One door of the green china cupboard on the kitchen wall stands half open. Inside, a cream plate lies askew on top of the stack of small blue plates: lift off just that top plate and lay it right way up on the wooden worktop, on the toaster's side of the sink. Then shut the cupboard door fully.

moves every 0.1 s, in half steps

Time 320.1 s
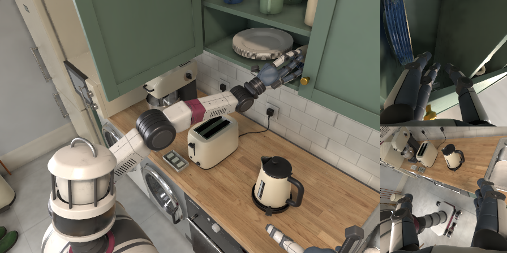C542 R548648317499566575588537469126t500425645i523574647m500574647r477574647e535665218 L580619465583458536461409483010t500513652i523464656m500485657r477453656e463638404

Lt500513500i500486498r500489497
Lt500513499i500486498r500487497
Lt500521500i500487497r500486496
Lt500530499i500487497r500487496
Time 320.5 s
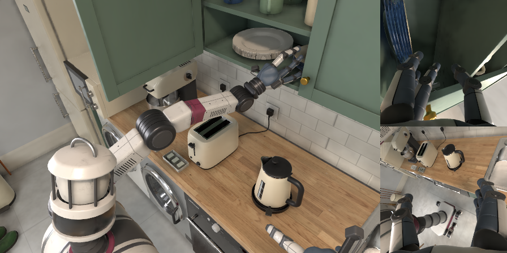C542 R548648317499566575588537469126t500425645i523574647m500574647r477574647e535665218 L580619465583458536461409483026t500529653i523448654m500485657r477438652e463638404

Lt500529498i500487496r500489496
Lt500529495i500487496r500489495
Lt500527493i500487495r500490495
Lt500521494i500487495
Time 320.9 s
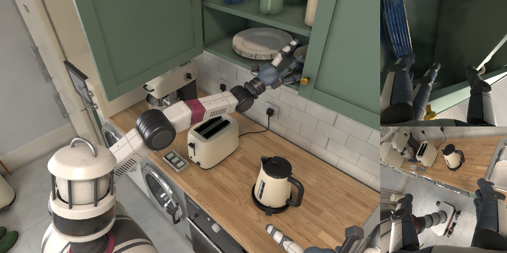C542 R548648317499566575588537469126t500425645i523574647m500574647r477574647e535665218 L580619465583458536461409483059t500562650i523433650m500485657r477425647e463638404

Lt500515495i500488495
Lt500509496i500492496
Lt500505498
Lt500502499
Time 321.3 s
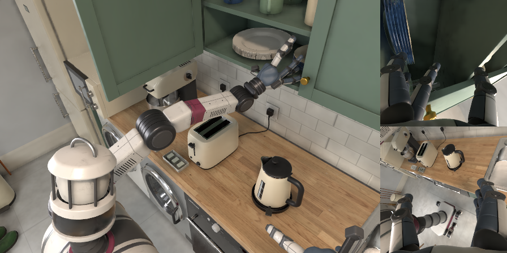C542 R548648317499566575588537469126t500425645i523574647m500574647r477574647e535665218 L580619465583458536461409483073t500576645i523422645m500485657r477421645e463638404

hold
Lt500499500
hold
L494502501t500484506i500518508m500506499r500518508
L458502502497502495500t500450511i500559513r500558512
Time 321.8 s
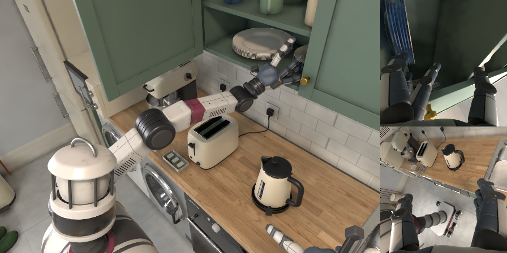C542 R548648317499566575588537469126t500425645i523574647m500574647r477574647e535665218 L579619465583457535461410484064t500569648i523429649m500488656r477429649e462637404

L424500502494504489500t500418503i500564510r500563510
L439496501t500399480i500548504
L477498499498502496500t500424476
Li500510499
